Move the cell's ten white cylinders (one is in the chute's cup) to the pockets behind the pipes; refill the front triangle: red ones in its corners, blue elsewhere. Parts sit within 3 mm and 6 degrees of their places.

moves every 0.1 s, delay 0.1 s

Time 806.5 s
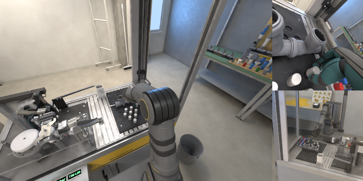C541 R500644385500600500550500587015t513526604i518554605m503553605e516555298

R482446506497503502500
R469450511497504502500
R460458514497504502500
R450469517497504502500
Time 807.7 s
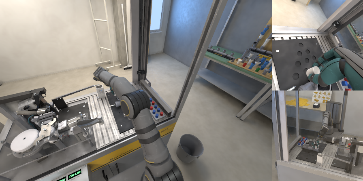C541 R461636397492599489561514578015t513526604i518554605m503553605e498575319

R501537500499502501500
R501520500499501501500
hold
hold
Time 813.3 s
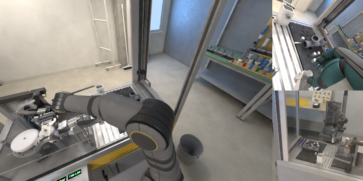C541 R451618340500600500557500582026t512520604i518558605m503559605e507553285

R501511500t500503500i500498500m500497500
R501507500t500505500i500496500m500495500
R501505501t500505500m500495500
Rt500501500i499500500m500499500
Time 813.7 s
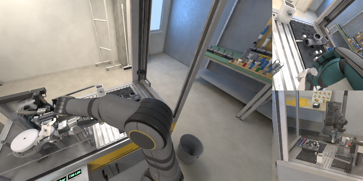C541 R451622339500600500557500582018t513524605i518555605m503554606e507553285

Rt501504499i499498500m500499499
Rt501506498i500497499m500499499
R500498500m500498499
R500490501t500505499i500497499
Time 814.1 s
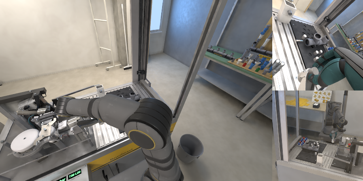C541 R451621339500600500557500582016t513526604i518554605m503554605e507553285

R501482503
R506479516499500501500
R510482531
R515488546498501502500i500496499m500498500
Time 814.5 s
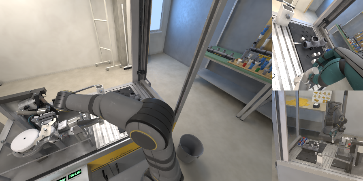C540 R452615345499600499557501582015t513526604i518554605m503554605e508553286

R517493554497502502500
R518495558497502502500
R519496558498502502500t501505499
R519498558499501502500e496511530
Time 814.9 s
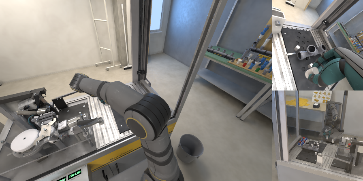C541 R458613365497600496559505580015t513526604i518554605m503553605e506555293

R519499558499501502500
R519502558498501502500
R518506557498502502500
R517517553498502502500
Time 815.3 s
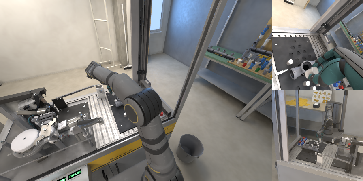C541 R466614389494600492561510579015t513526604i518554605m503553605e504562306

R515528548498502502500
R512541537499501502500
R508550526499501502500
R504556513499501502500
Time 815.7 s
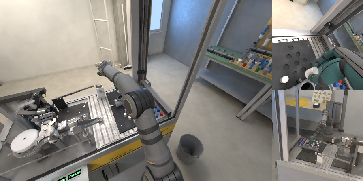C541 R470627401492599490562513577015t513526604i518554605m503553605e502571317

R502556506498502502500
R501547501
R500535500499501501500
R500519499
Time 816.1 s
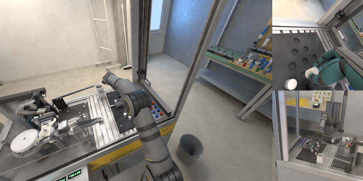C541 R470645402490599488563515576015t513526604i518554605m503553605e500576321

hold
hold
hold
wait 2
R499502500501500498500
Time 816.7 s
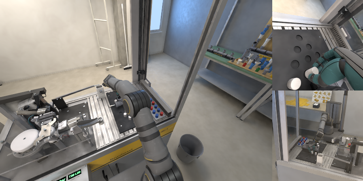C541 R470647402490599488563516576015t513526604i518554605m503553605e500576321

R499504499502500495500
R499504499
R500503500m500498499
R501502501501500499500
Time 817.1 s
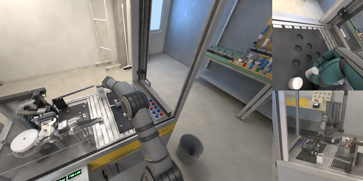C541 R470649402495599490564511576015t513526604i518554605m503553605e498577321

R502501502
R502501502
R501501501
R499502498505500496500
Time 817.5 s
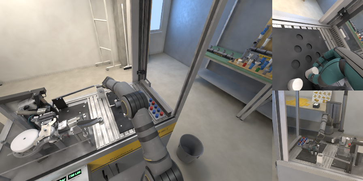C541 R470649402495599490564510576015t513526604i518554605m503553605e498578321

R497503496509500492500t501504499i499497500
R497502496510499492500t500501500i500499500m500499500
R498501498507499494500t500499500i500501500m500501500
R500500499t500499500m500502500
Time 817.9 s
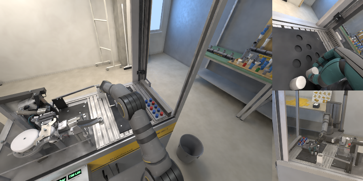C541 R469650402504600501564497577016t513525604i518554605m503553605e495576318

Rt500498500i500502500m500503500
Rt500498500i500503500m500503500
Rt500497500
Rt500497500i500501500m500503500
